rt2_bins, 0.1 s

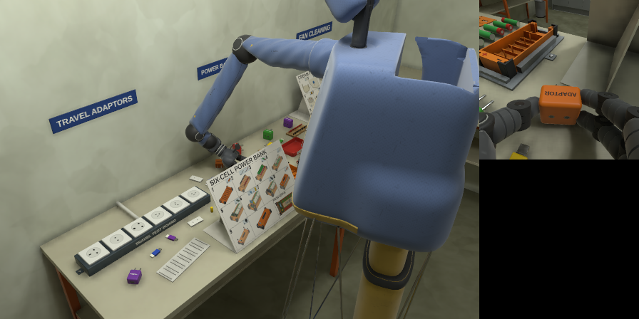R 498 -390 41, -84 -4 -54, -4 100 -1, 43, tips 0 -32 176, 15 33 178, -15 33 178. Base. Camera -76 1088 1134, 34 -77 -54, -92 -39 -1

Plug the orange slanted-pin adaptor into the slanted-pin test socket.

0 129 130 142 128 128 128 208 128 128 128 128 128 128 128 128 128 128 128 128
